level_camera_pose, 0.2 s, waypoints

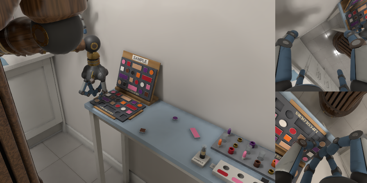R -211 658 1058, 0 100 1, -74 0 67, 25, tips 0 -22 179, 34 0 132, 0 22 179, 17 0 149. L -385 381 1322, 0 100 0, 89 0 -46, 195, tips 0 110 179, 110 0 179, 0 -110 179, -110 0 179. Base. Camera 709, 0 52 86, 100 0 0
R447664515500600501426500567025t500500500i500500500m500500500r500500500 L404595580500600500589500454195t500500500i500500500m500500500r500500500 B500500500

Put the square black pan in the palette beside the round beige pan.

R451657511500600501426500567025m500501500
